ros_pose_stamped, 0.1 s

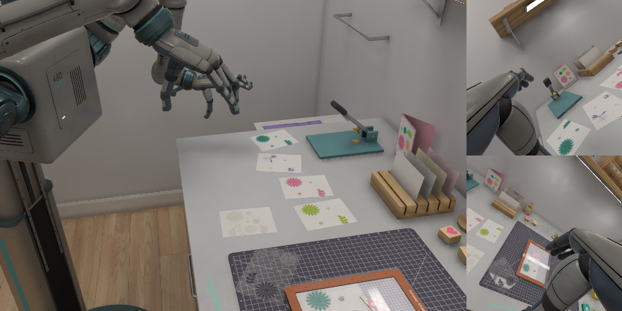R 493 -180 1192, 0 0 -100, 98 22 0, 93, tips 15 -10 122, 21 103 119, 4 105 123, -13 105 119, -28 102 98. L 413 381 921, 58 2 -82, -81 -9 -58, 93, tips 15 37 105, 21 -131 99, 4 -132 103, -13 -132 99, -32 -124 76. Camera 700 -842 1508, -19 83 -52, 98 21 -2
right_pose: {position: {x: 0.4932, y: -0.1800, z: 1.1915}, orientation: {x: -0.624, y: -0.781, z: 0.001, w: 0.001}}
right_gripper: {position: 0.0931}
right_thumb: {thumb_x: 0.0149, thumb_y: -0.0097, thumb_z: 0.1220}
right_index: {index_x: 0.0213, index_y: 0.1034, index_z: 0.1191}
right_middle: {middle_x: 0.0039, middle_y: 0.1051, middle_z: 0.1229}
right_ring: {ring_x: -0.0125, ring_y: 0.1054, ring_z: 0.1195}
right_little: {little_x: -0.0284, little_y: 0.1015, little_z: 0.0984}
left_pose: {position: {x: 0.4129, y: 0.3810, z: 0.9212}, orientation: {x: -0.706, y: 0.640, z: -0.218, w: 0.210}}
left_gripper: {position: 0.0931}
left_thumb: {thumb_x: 0.0146, thumb_y: 0.0367, thumb_z: 0.1051}
left_index: {index_x: 0.0214, index_y: -0.1308, index_z: 0.0991}
left_middle: {middle_x: 0.0038, middle_y: -0.1318, middle_z: 0.1027}
left_ring: {ring_x: -0.0128, ring_y: -0.1323, ring_z: 0.0992}
left_little: {little_x: -0.0319, little_y: -0.1241, little_z: 0.0763}

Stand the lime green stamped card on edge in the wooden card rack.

right_pose: {position: {x: 0.4935, y: -0.1804, z: 1.1916}, orientation: {x: -0.624, y: -0.781, z: 0.001, w: 0.001}}
left_pose: {position: {x: 0.4457, y: 0.3371, z: 0.8963}, orientation: {x: -0.726, y: 0.615, z: -0.208, w: 0.224}}
left_thumb: {thumb_x: 0.0148, thumb_y: 0.0370, thumb_z: 0.1046}
left_index: {index_x: 0.0213, index_y: -0.1309, index_z: 0.0990}
left_middle: {middle_x: 0.0039, middle_y: -0.1318, middle_z: 0.1027}
left_ring: {ring_x: -0.0127, ring_y: -0.1325, ring_z: 0.0988}
left_little: {little_x: -0.0318, little_y: -0.1239, little_z: 0.0760}
